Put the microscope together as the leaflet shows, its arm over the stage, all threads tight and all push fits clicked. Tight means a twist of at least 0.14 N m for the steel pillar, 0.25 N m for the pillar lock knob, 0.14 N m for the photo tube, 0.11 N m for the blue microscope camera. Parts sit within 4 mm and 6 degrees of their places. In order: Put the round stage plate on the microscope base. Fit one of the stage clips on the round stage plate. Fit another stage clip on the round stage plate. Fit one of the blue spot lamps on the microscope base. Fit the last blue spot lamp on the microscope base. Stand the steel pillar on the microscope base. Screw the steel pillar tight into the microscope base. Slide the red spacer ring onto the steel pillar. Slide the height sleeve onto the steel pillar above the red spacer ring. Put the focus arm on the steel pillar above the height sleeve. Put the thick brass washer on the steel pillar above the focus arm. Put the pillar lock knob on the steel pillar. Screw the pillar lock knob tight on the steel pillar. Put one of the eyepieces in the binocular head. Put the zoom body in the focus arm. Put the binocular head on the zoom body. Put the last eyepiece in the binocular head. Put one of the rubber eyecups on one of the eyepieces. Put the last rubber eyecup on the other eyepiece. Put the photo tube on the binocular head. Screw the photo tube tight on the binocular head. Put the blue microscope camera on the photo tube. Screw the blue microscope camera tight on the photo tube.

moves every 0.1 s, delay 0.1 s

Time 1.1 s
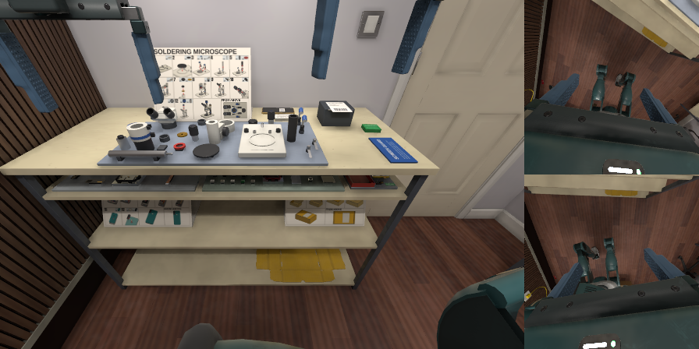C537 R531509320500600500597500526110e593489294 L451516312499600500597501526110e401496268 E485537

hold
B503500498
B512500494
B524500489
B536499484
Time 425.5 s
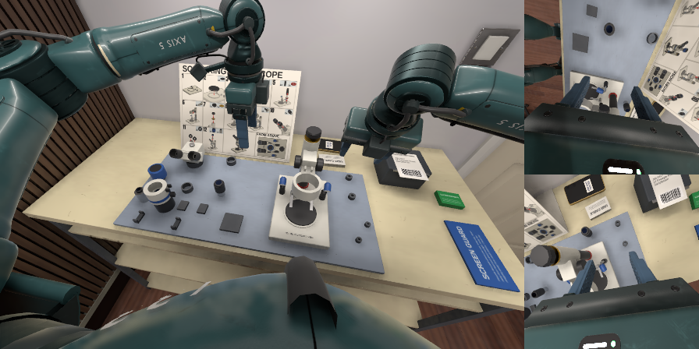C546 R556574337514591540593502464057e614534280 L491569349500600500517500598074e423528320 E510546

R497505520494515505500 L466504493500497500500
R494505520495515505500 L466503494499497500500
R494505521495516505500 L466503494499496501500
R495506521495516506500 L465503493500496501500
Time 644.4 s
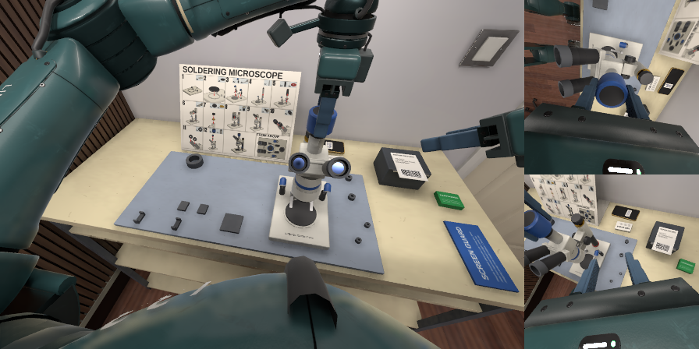C546 R570551318475571566593500536048e633534229 L525553330500600500530500595047e453517319 E510546

L500500500500539500500
L500500500500540500500
L500500500500540500500
L500500500500540500500
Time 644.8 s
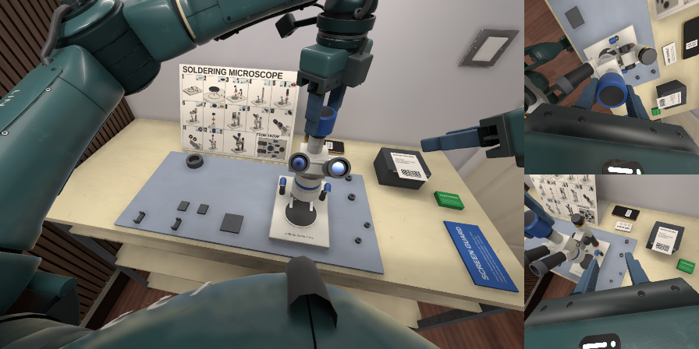C546 R570551318475571566593500536048e633534229 L525553330500600501579500562047e453519320 E510546

L500500500500540500500
L499500500500539500500
L500500500500539500500
L500500500500540501500
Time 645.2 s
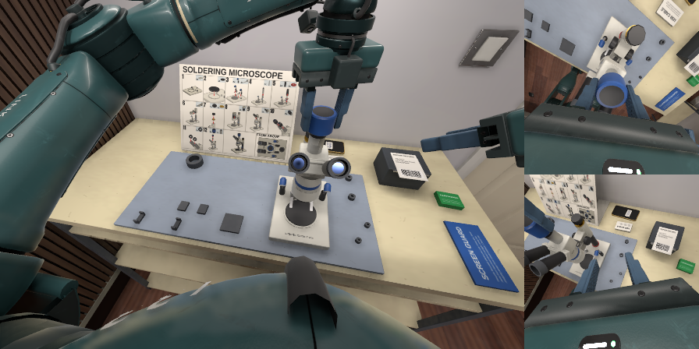C546 R570551318475571566593500536048e633534229 L525553330500600501600500507047e454521320 E510546

L500500500500540501500
L499500501500540500500
L499500501500540500500
L500500500500540500500
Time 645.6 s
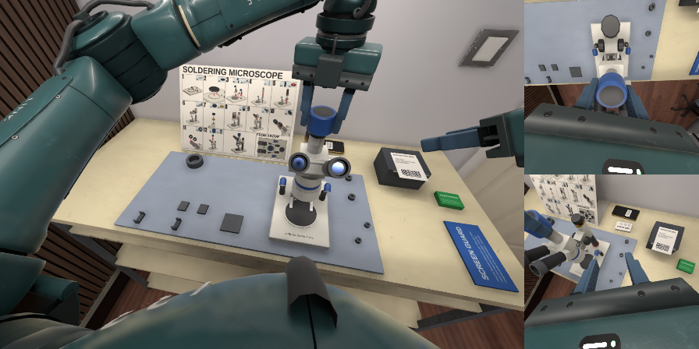C546 R570551318475571566593500536048e633534229 L525553331500600500586500450047e454522321 E510546

L500500500501540500500
L500500500500531500500
L500500501500515500500
hold
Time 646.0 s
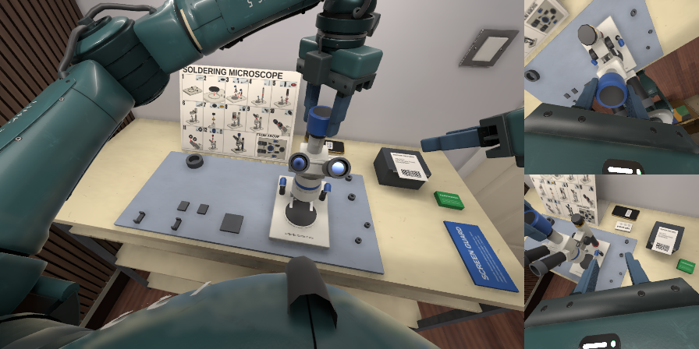C546 R570551318475571566593500536048e633534229 L525553331500600500552500414047e455523321 E510546

hold
L500500500500500500524
hold
hold
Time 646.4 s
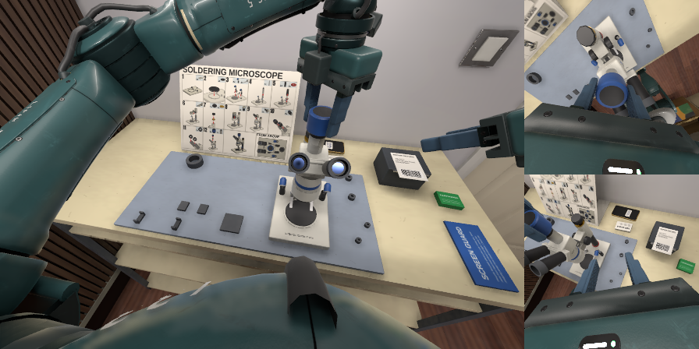C546 R570551318475571566593500536048e633534229 L525553331500600500551500414054e455523321 E510546

hold
hold
hold
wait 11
L500500500500493500500
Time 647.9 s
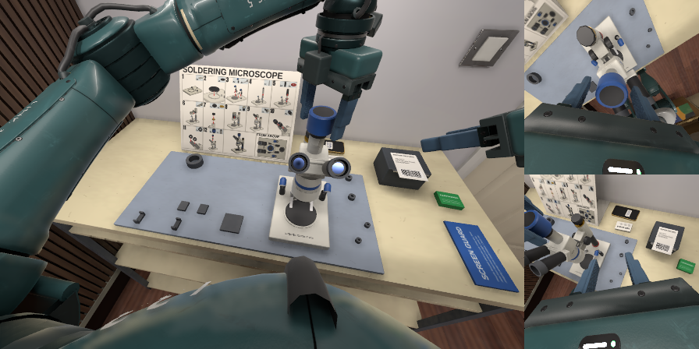C546 R570551318475571566593500536048e633534229 L525553331500600501551500414071e455523321 E510546

L500500500500481500500
L500500500500472500500
L500500500500469500500
L501500501500469500500
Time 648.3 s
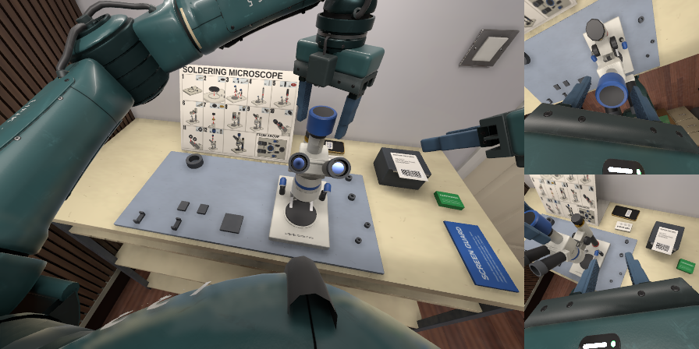C546 R570551318475571566593500536048e633534229 L525553331500600501574500433071e455523321 E510546

L501500501500469500500
L500500500500469500500
L500500499500469499500
L500500500500470499500
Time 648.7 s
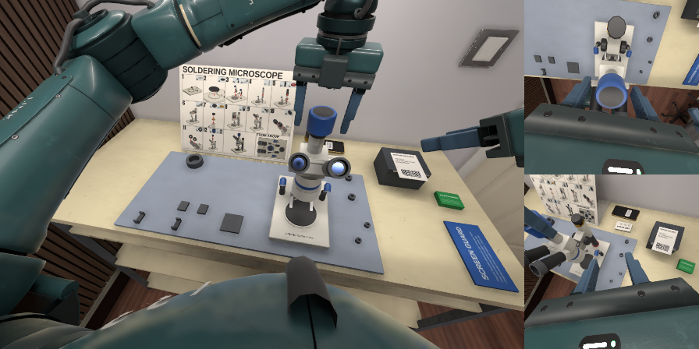C546 R570551318475571566593500536048e633534229 L525553331500600501597500474071e455522321 E510546

L499500500500470500500
L500500500500469500500
L500500499500469500500
L500500500500469500500
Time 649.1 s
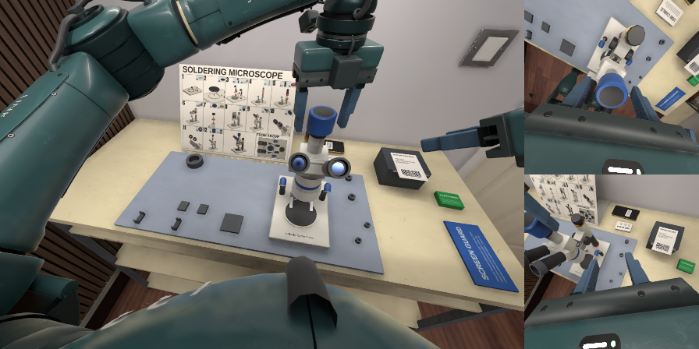C546 R570551318475571566593500536048e633534229 L525553331500600501598500520071e454521320 E510546

L500500500500469500500
L500500500500469500500
L500500500500470500500
L500500500500470499500
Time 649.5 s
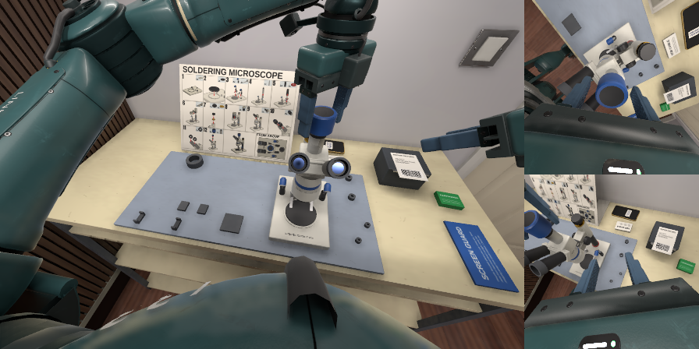C546 R570551318475571566593500536048e633534229 L525553330500600501579500562071e454520320 E510546

L500500501500469499500
L500500500500469500500
L501500500500469500500
L501500500500469500500
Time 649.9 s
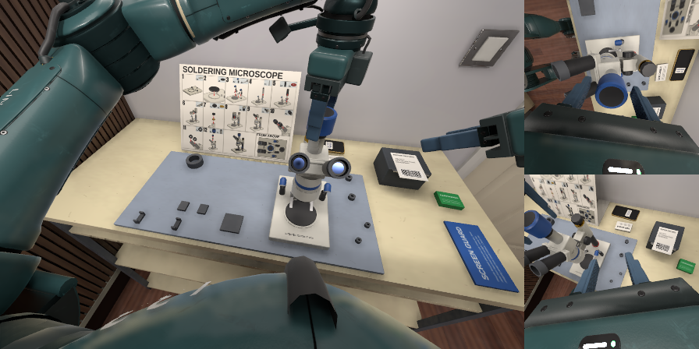C546 R570551318475571566593500536048e633534229 L525553330500600501543499590071e453518320 E510546

L500500500500469500500
L500500499500470500500
L500500499500470500500
L500500500500469500500
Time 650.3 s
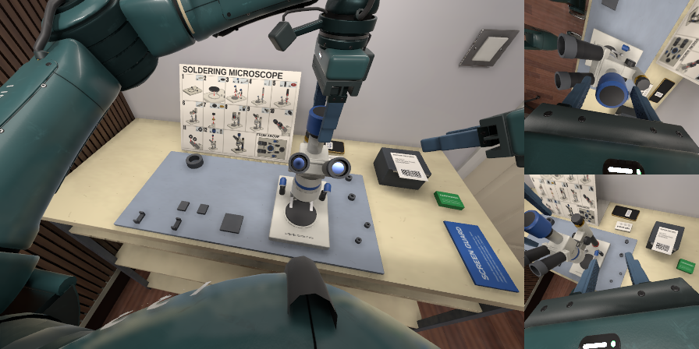C546 R570551318475571566593500536048e633534229 L525553330500600501498499600071e453517319 E510546

L500500500500469499500
L500500500500469499500
L499500500500476500500
hold
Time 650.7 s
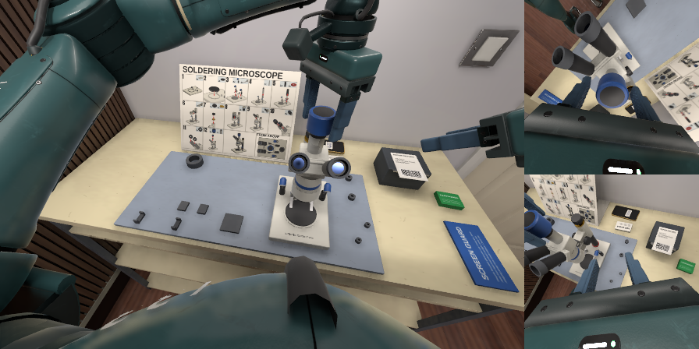C546 R570551318475571566593500536048e633534229 L525553330500600500454500589071e453516319 E510546

L500500501500497500500
hold
L500500500
hold
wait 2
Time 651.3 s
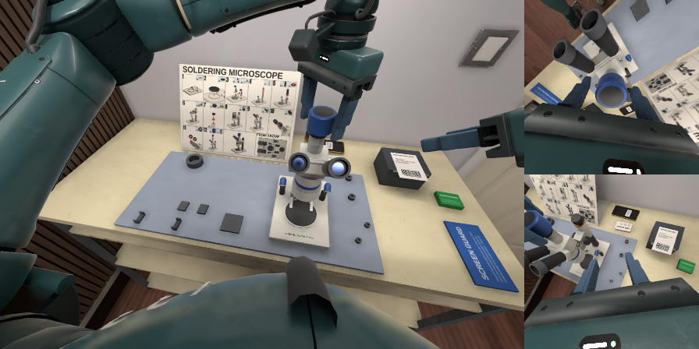C546 R570551318475571566593500536048e633534229 L525553330500600500449500586071e453515319 E510546

L500500500500501500493
hold
L500500500500500500493
L500500500500500500493
hold
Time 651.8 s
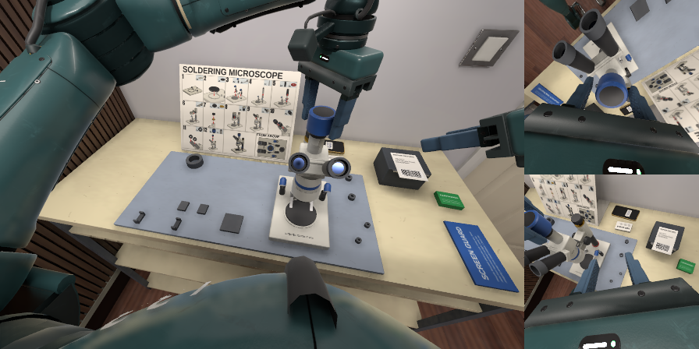C546 R570551318475571566593500536048e633534229 L525553330500600500449500586064e453515319 E510546

L500500500500500500493
hold
L500500500500500500493
hold
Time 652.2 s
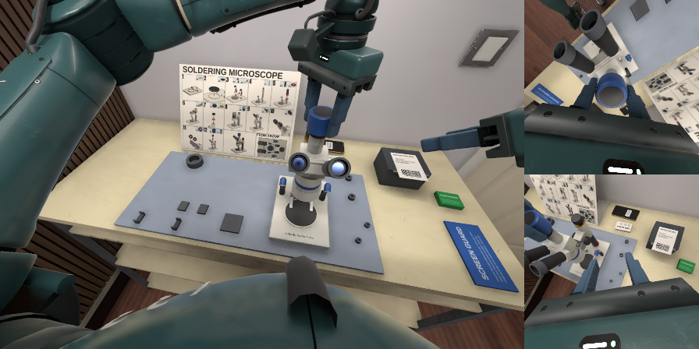C546 R570551318475571566593500536048e633534229 L525553330500600500450500586050e453515319 E510546

L500500500500500500493
hold
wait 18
L500500500500509500500
L500500500500524500500
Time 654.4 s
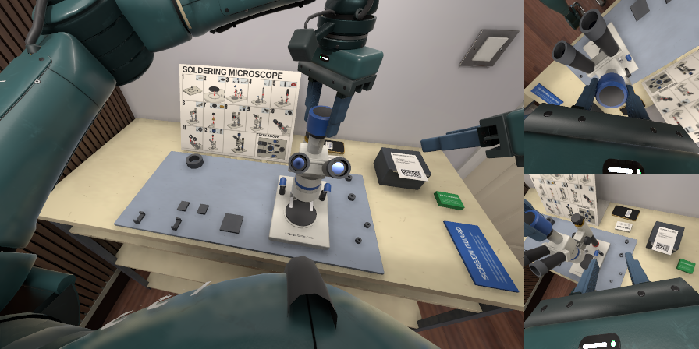C546 R570551318475571566593500536048e633534229 L525553330500600500451500587047e453515319 E510546

L500500500500536500500
L500500500500540500500
L500500500500540500500
L500500500500539500500
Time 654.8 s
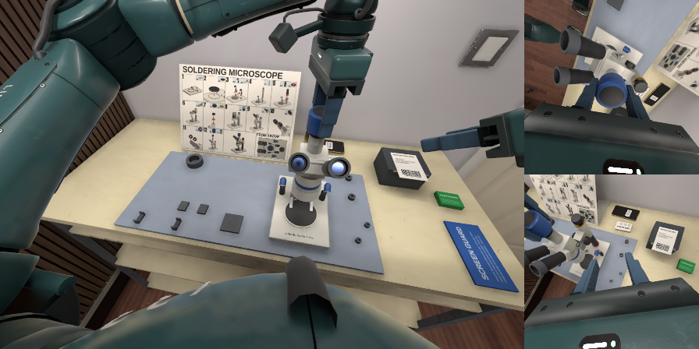C546 R570551318475571566593500536048e633534229 L525553330500600500501500600047e453517319 E510546

L500500500500539500500
L500500500500540500500
L500500500500540500500
L500500500500540500500
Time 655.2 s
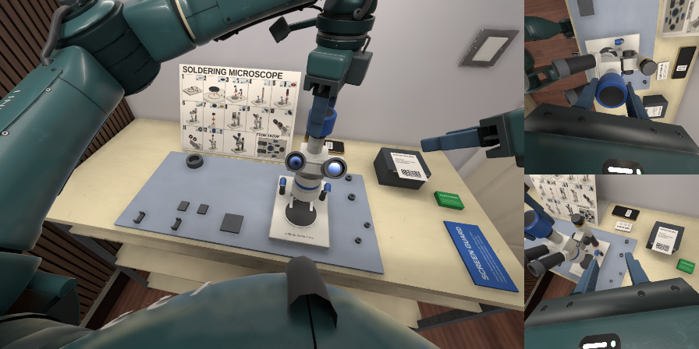C546 R570551318475571566593500536048e633534229 L525553330500600500557500582047e453519320 E510546

L500500500500540500500
L500500500500490500500
L500500500500474500504
L500500500
